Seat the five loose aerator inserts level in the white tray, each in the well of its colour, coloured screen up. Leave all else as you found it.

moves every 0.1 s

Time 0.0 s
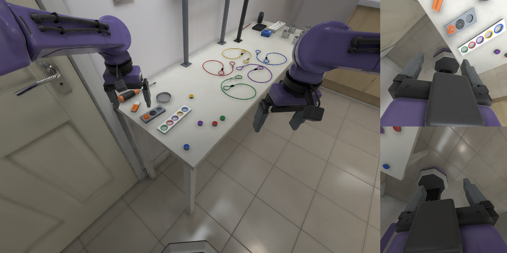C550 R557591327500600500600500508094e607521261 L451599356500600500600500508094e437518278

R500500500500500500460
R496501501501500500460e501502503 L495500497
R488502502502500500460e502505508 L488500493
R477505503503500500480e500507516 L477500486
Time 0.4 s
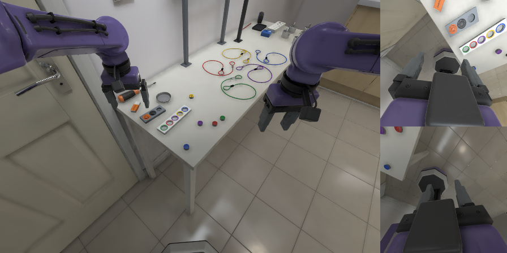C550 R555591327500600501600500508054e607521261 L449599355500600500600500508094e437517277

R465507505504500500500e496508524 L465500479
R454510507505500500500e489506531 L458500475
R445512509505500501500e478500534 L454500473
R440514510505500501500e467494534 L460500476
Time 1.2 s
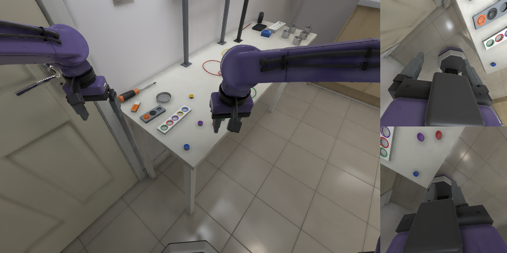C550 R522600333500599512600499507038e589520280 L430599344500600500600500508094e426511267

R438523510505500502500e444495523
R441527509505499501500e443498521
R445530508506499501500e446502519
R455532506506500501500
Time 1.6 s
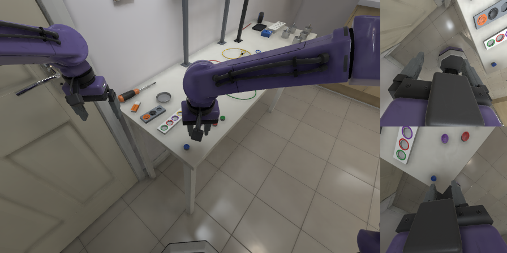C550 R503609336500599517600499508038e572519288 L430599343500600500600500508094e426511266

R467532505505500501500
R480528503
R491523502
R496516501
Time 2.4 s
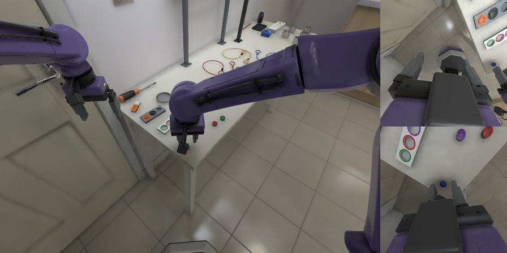C550 R496619337499598521600500508038e561522292 L430599343500600500600500508094e426511266

hold
hold
R499503501
R498507502
R497512503
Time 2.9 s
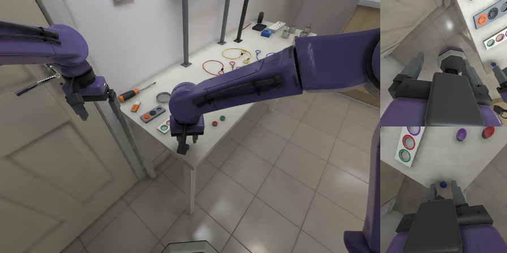C550 R496621337499598521600500508038e560522292 L430599344500600500600500508094e426511266

R497516502
R498517502e495508507
R499517501e496508507
R500513500
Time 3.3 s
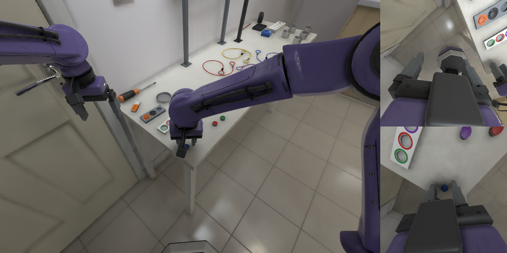C550 R496625337499598520600500508038e558524294 L430599343500600500600500508094e426511266

R500509500
hold
hold
hold
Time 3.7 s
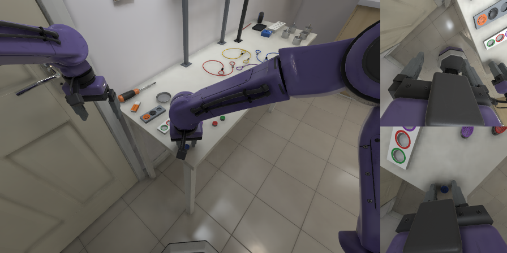C550 R496628338499598521600500508038e557525295 L430599343500600500600500508094e426511266

R500500500500500500475
hold
hold
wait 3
R500493500
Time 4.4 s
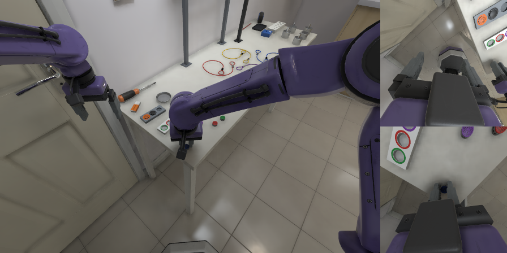C550 R495628338499598521600500508020e557525295 L430599343500600500600500508094e426511266

R500487502
R500482513
R499481527
R498483545e501516513
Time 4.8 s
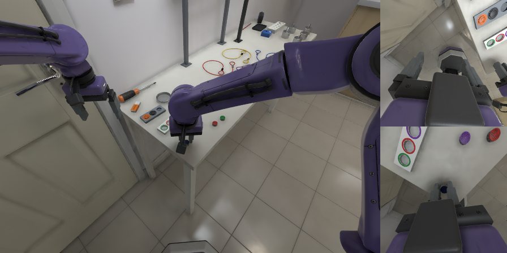C550 R495623341499598521600500508020e558525295 L430599344500600500600500508094e426511267

R496487560e496525520
R496491569e490533524
R496494573e484538524
R496497572e478542523
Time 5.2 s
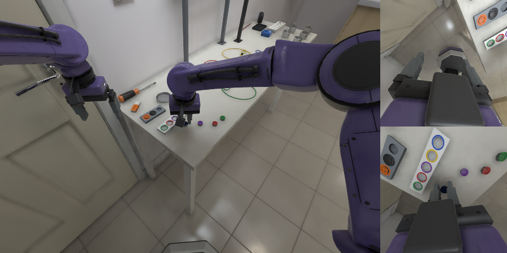C550 R494620358499598520600500508020e556534302 L430599343500600500600500508094e426511266

R496500569
R496504559
R497508548
R498510530
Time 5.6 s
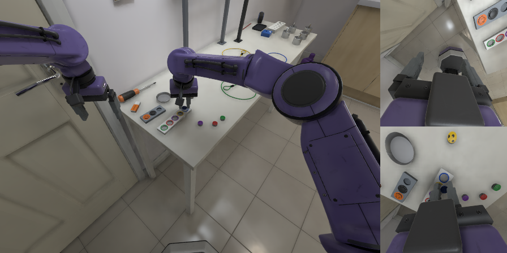C550 R493620380499598519600500508020e547549308 L430599343500600500600500508094e426511266

R499511516
R500508506
R500505502
hold
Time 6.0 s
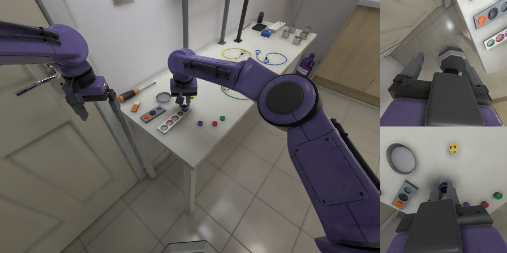C550 R493623385499598521600500508020e544553309 L430599343500600500600500508094e426511266

hold
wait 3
R500501500
R501503500
R502504500
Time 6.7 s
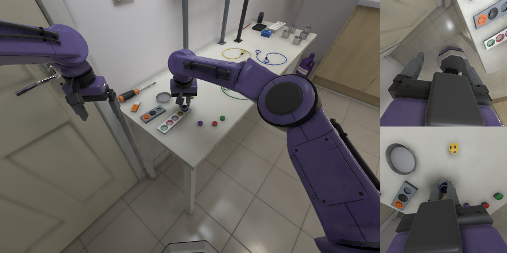C550 R493624385499598521600500508020e544553309 L430599343500600500600500508094e426511266

R502505500
R501505500
R500506500
R500506500
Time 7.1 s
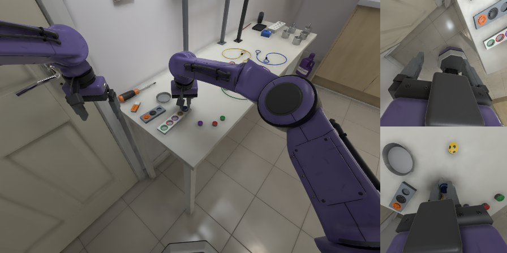C550 R493625385499598521600500508020e545554309 L430599343500600500600500508094e426511266

R500505500
R500504500
hold
hold
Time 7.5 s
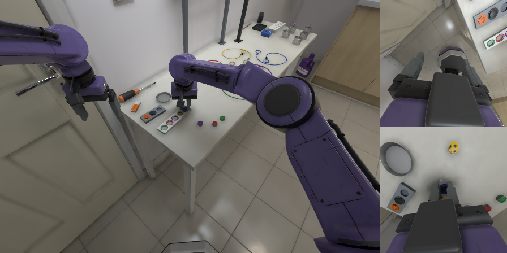C550 R493627385499598521600500508020e544555309 L430599343500600500600500508094e426511266

hold
R500500500500500500511
hold
hold
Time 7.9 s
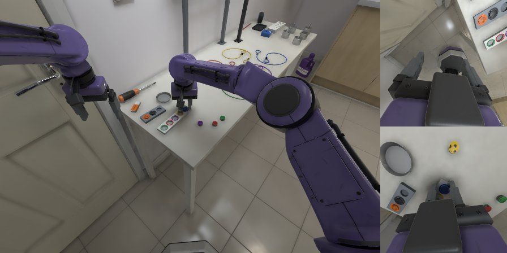C550 R493627385499598521600500508031e544555309 L430599343500600500600500508094e426511266

hold
R500497500
R500491500
R501484504503499501507
R504479511507498501500
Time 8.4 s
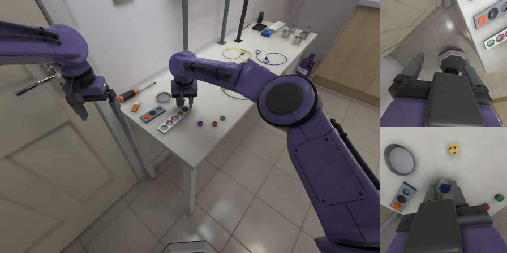C550 R493624385498597522600500508038e545553309 L430599343500600500600500508094e426511266

R507480522512497502500
R510483533516496502500e512494500
R512488542519496503500
R513492546520496503500
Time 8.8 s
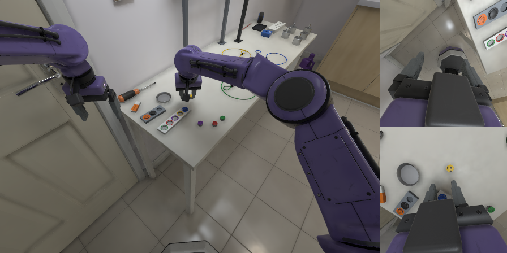C550 R496619396495592538599501512038e548551309 L430599344500600500600500508094e426511266

R512498543519496502500
R510503535517496502500
R507507525513497502500
R504510514509498501500
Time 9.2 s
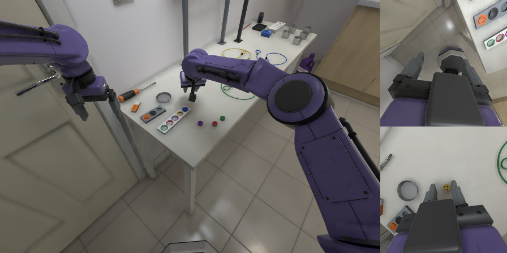C550 R499620406491584553599500516038e549553309 L430599343500600500600500508094e426511266

R502509507
R501507502
hold
R500503500
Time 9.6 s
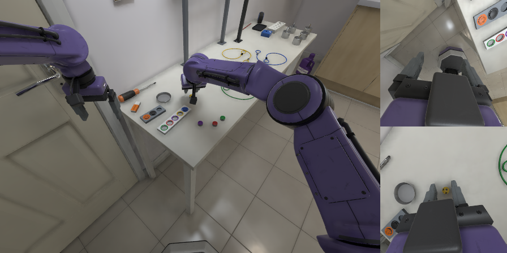C550 R500622407491583555599500517038e549554310 L430599343500600500600500508094e426511266

hold
R500501500
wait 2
R501504500
R501508500
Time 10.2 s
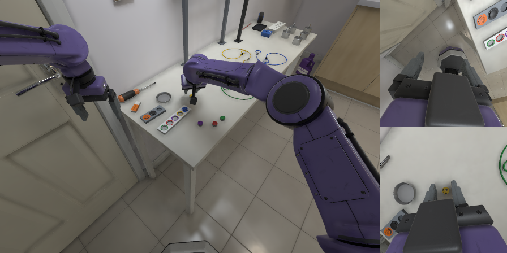C550 R500622408491583555599500517038e549554310 L430599343500600500600500508094e426511266

R501511500
R501511500
R500508500
R500506500
